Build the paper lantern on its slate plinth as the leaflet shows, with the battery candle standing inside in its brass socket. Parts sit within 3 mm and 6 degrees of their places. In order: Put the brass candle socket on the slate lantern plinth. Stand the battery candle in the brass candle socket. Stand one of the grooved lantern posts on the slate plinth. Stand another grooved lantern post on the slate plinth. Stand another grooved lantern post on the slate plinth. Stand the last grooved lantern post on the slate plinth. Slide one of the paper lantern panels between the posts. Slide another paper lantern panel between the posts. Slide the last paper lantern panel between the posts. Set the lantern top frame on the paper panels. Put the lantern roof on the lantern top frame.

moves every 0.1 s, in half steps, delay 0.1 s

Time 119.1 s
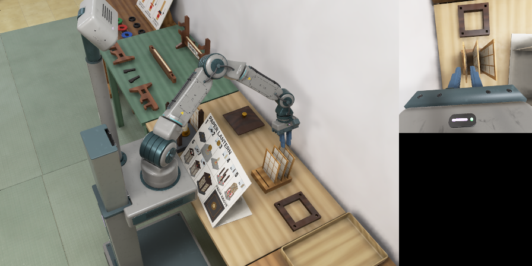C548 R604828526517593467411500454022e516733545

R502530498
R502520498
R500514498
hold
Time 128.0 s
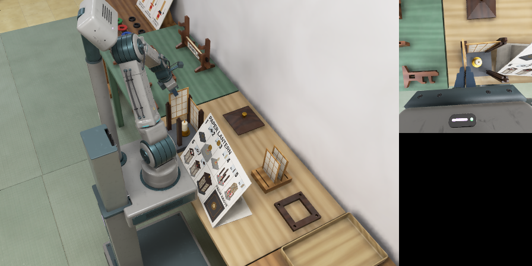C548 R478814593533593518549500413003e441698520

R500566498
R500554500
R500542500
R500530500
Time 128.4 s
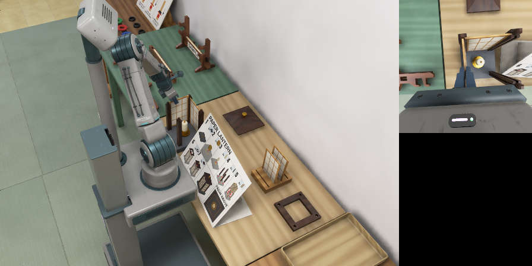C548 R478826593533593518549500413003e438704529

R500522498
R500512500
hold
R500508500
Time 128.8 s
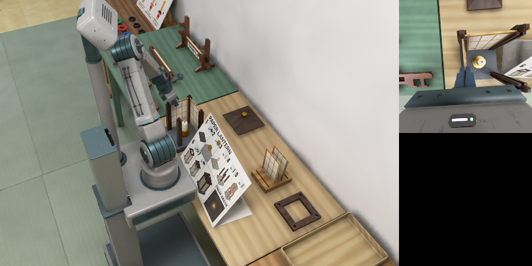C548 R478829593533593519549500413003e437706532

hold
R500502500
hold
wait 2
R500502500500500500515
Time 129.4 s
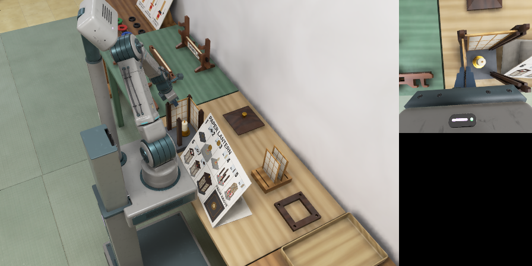C548 R478829593533593518549500413003e437706532

hold
hold
hold
hold
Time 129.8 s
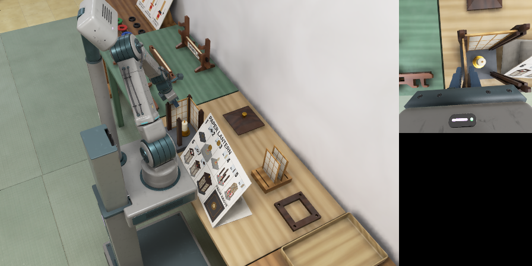C548 R478829593533593518549500413018e437706532

R500484498
R499462496500500500504
R508442489500504502500
R521430481500510502500
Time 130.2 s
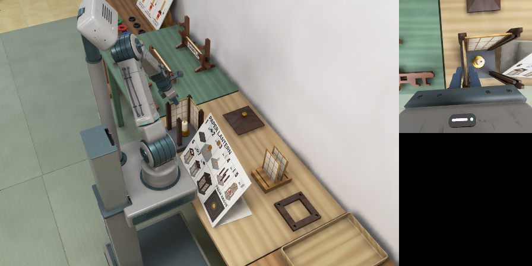C548 R477824592533593518549500413022e438704529

R549436465499522504500
R572448450499532506500
R589458440499536508500
R591460440499536508500
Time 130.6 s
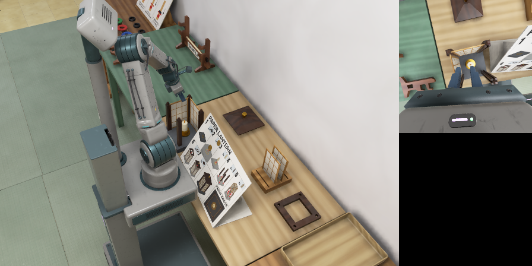C548 R489811584532594513533502406022e445696519

R592462438499538506500
R592466438497538506500
R592470436497538506500
R594472438497538504500
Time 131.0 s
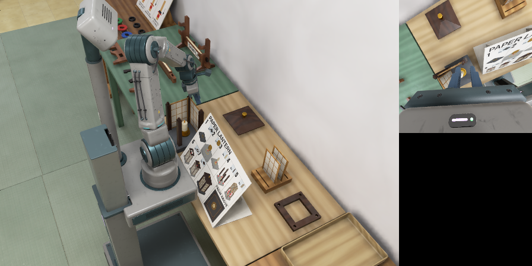C548 R508803571529596504507502400022e455691512

R594476436498538502500
R594482436498538502500
R596492437498538502500
R598502435498538500500
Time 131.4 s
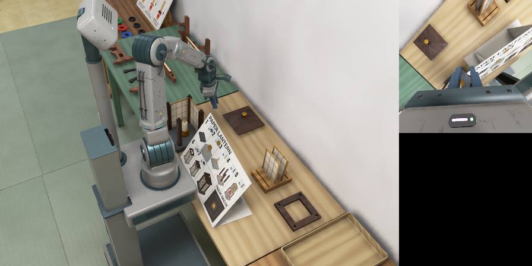C548 R527798558526596495479501402022e462690509

R596514437496538499500e524518548
R594522436496538499500
R592532438496538497500
R592540438496538497500
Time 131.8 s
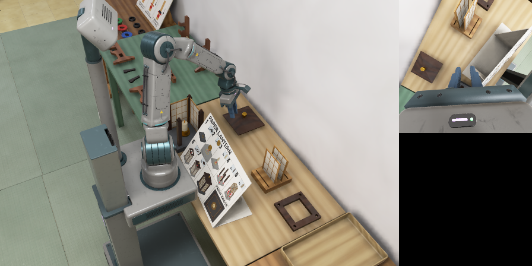C548 R547801545524596486453498412022e468693518

R589546440496538497500
R589548440497536495500
R587552442495536493500
R585554441495536493500
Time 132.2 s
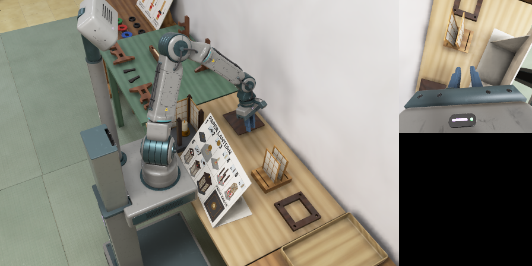C548 R565810532521595477431498427022e481702531

R583556445495536493500
R578554446497534494500
R563544454497528493500
R547534466497520495500
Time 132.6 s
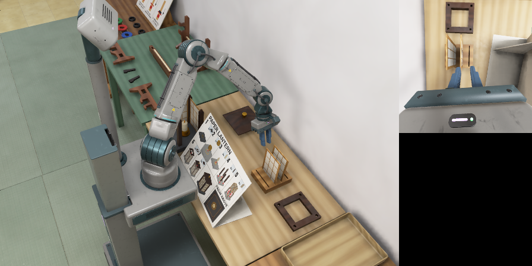C548 R582821520518593469415499447022e497715541

R525520481499512496500
hold
R500502498
hold
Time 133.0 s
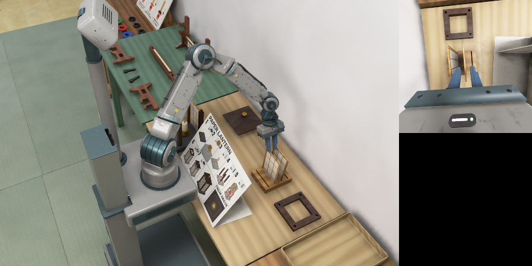C548 R587824517517593467411500454022e504720543

hold
R502518502
R504538503
R504550501
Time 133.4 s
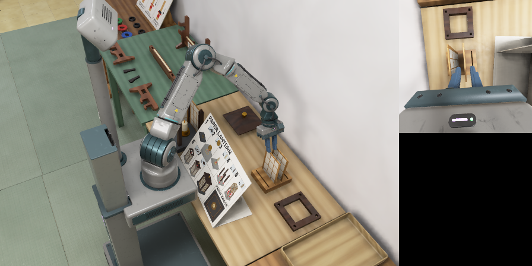C548 R587826517518593467412500453022e504721543

R502546498
R500532498
R500518498
hold
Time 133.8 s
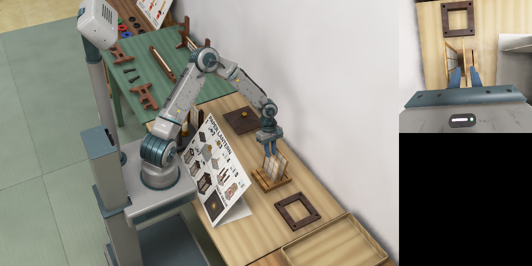C548 R587834517517593467412500453022e508726545

R500504498
R500502500500500500478
hold
hold
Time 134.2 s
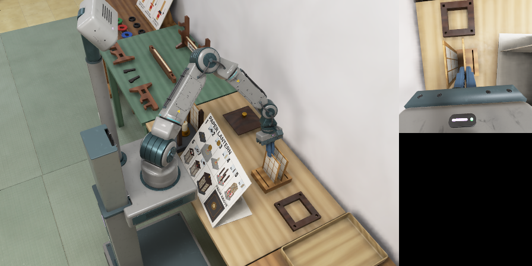C548 R587834517518593467412500453003e508726545

hold
hold
R498492500
R498478500500500502500
R498464498
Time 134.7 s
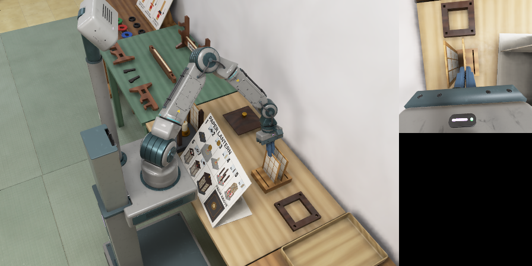C548 R587833517518593467412501453003e508726545

R500460498
R500462500
R498470500
R500480500
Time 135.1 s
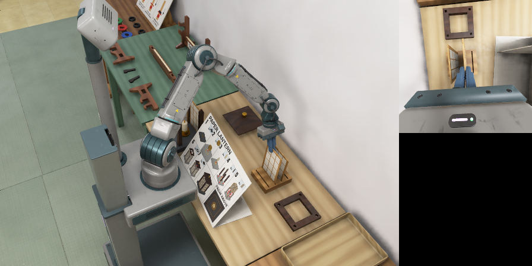C548 R587825517517593467412500453003e505721543

hold
hold
hold
R489482507
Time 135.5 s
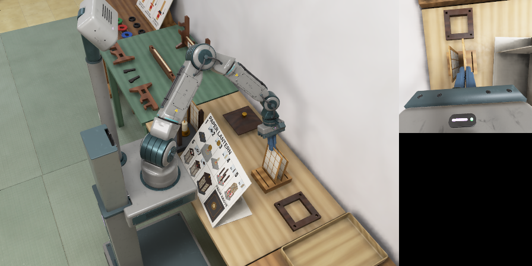C548 R587823517517593467411500453003e504720542

R476460513
R460436523
R450422525
R445412529
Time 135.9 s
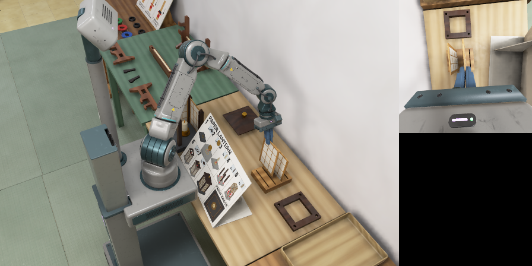C548 R582813520518593467412500453003e498715541

R443408528e420454477
R443408528e423458473
R443410530
R441410530
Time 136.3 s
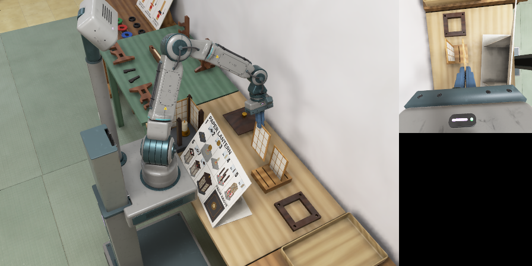C548 R570794526518593467412500453003e482705536

R441412532
R437414533498498502500
R434418535
R430422537
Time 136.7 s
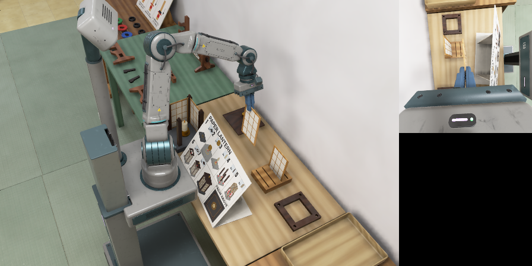C548 R557776533518593467412500453003e468698527

R426428540e447480458
R419438543e447486462
R410450548
R406466549
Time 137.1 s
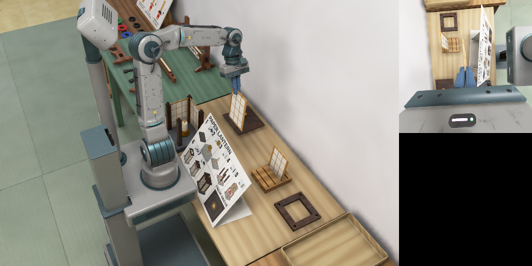C548 R541761542518593467412500452003e457693517

R402482551
R400500553
R399514554500498500500
R402524553
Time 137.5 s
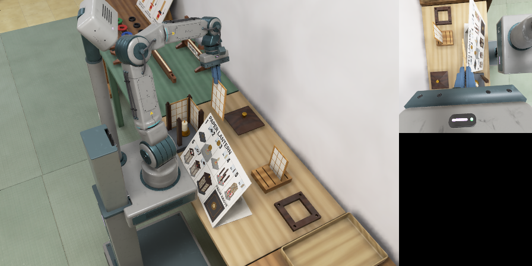C548 R521758552518593467412500453003e447693513

R402530551
R404534549
R404538549
R406542549
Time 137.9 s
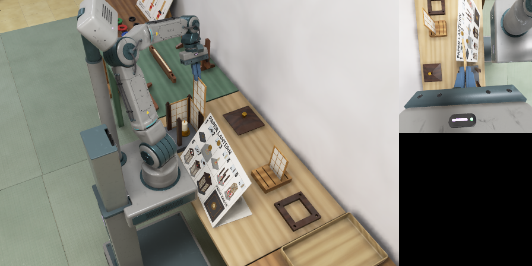C548 R501764563518593467412500452003e437696514

R406544549
R410542548
R417540543500500500500
R435534533
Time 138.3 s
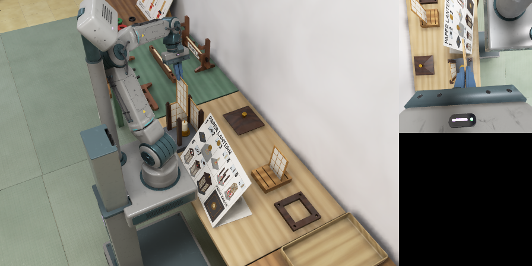C548 R482772573518593467412500452003e427702518

R452526524e489510509
R476514513e502500502
hold
R500502500
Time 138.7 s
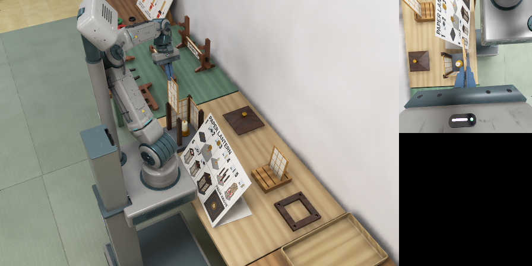C548 R473777577518593467412500452003e423705520

R500502500
hold
R502506502
R502510502
R501514504
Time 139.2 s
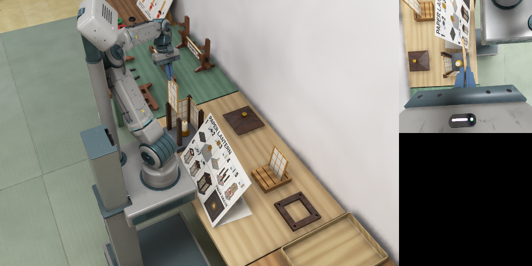C548 R473777578518593467412500452003e423705520

R500514502
R500514500
R500514500
R500514500
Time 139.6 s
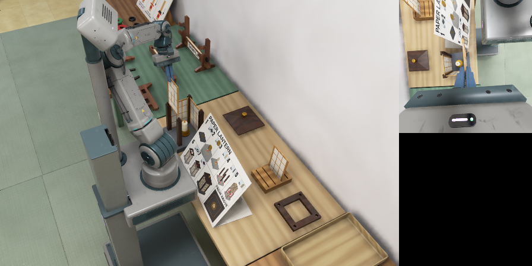C548 R473780578518593467412500452003e423706521

R500514500
R500512500
R500512500
R500514500
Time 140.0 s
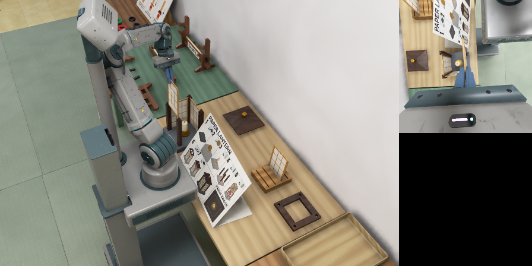C548 R473782578518593467412500452003e422707522

R500514498
R500514498
R500514500
R502514500
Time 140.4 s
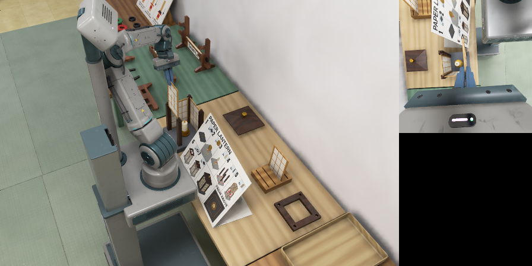C548 R473785578518593467412500452003e422707523

R500512500
R500508500
hold
hold
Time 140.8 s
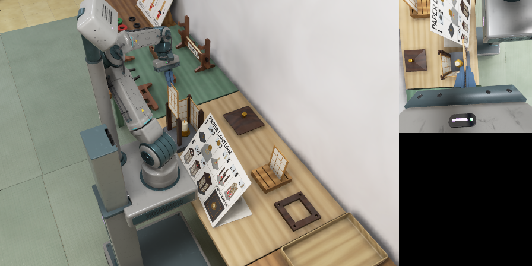C548 R473786578518593467412500452003e422708523

R500520498
R500540498
R498550498
R498552498502498500500
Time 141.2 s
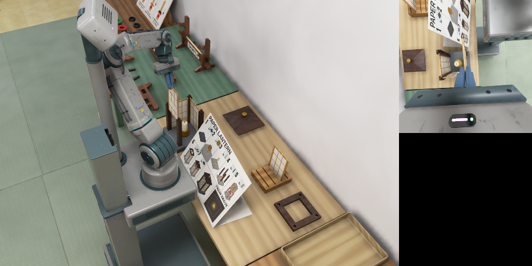C548 R473791578518593467412500452003e421709525

R500556498
R500560498502500500500
R500564500
R500568500
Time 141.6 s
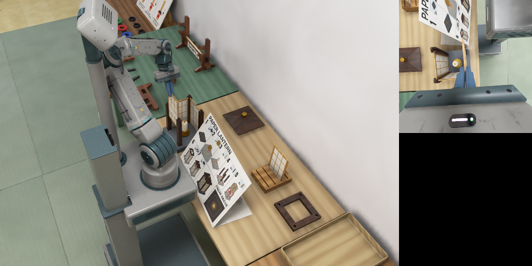C548 R473803578518593468413500451003e419713528

R500568500
R500568500
R500568500
R500566500
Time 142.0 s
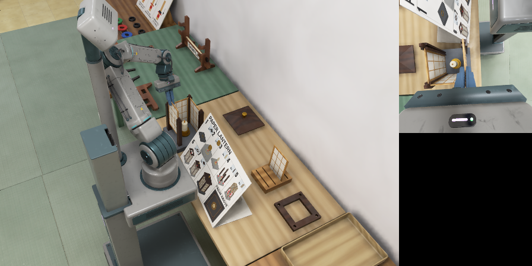C548 R473817578518593468413500451003e418719534

R500556500e489528521
R500544500
R500530498
R500522498
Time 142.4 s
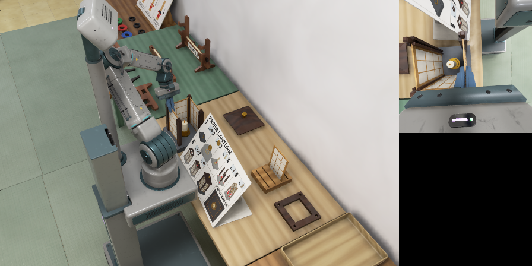C548 R473828578518593468413501451003e416725539

R500512500
hold
hold
R500502500500500500500
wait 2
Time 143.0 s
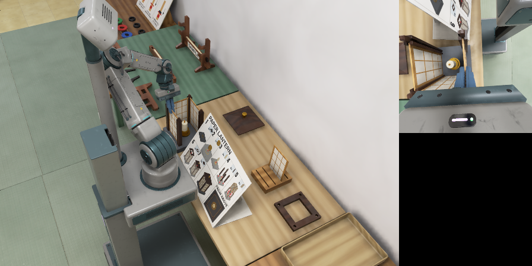C548 R473829578519593468413501451003e416726540

hold
R500502500500500500515
hold
hold
hold
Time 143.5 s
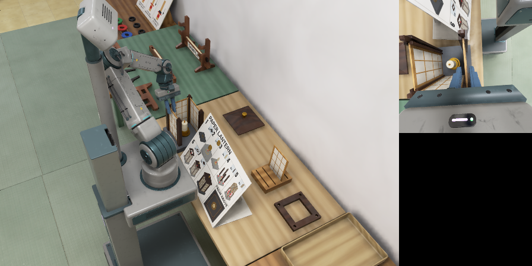C548 R473829578519593468413501451018e416726540

R500494500
R500476500
R502456500502500500504
R513438496
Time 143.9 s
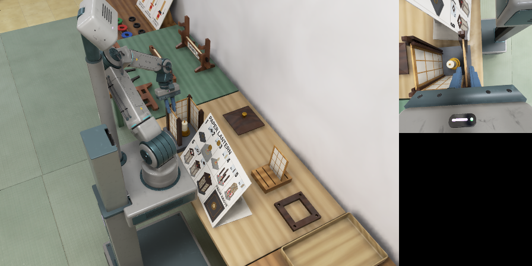C548 R473826578519593468413501451018e416725539

R532432486
R562442474
R584454463
R593462459
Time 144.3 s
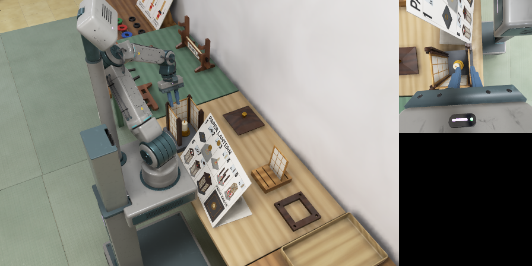C548 R480813576519593469413501451022e420716534

R595464457498502500500
R595464457
R595466457e544480502
R595470457
